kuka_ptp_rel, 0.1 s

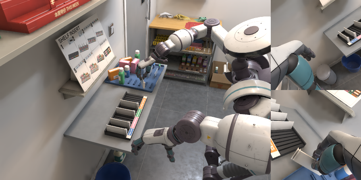R joints 134 66 -111 119 66 -39 34, 717 -221 109, 14 7 -99, 84 52 15, 0, tips 22 50 153, 31 67 154, 6 67 155. L joints 78 129 -45 135 102 -43 20, 438 506 263, 0 0 -100, -100 0 0, 119, tips 22 14 152, 30 -130 154, 6 -130 154. Torso joints 389. Base. Camera 342 1014 972, 26 -75 -61, -95 -33 0

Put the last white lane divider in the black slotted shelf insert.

R: PTP_REL {A1 0.16, A2 -0.25, A3 0.10, A4 0.08, A5 4.33, A6 0.58, A7 -6.19}
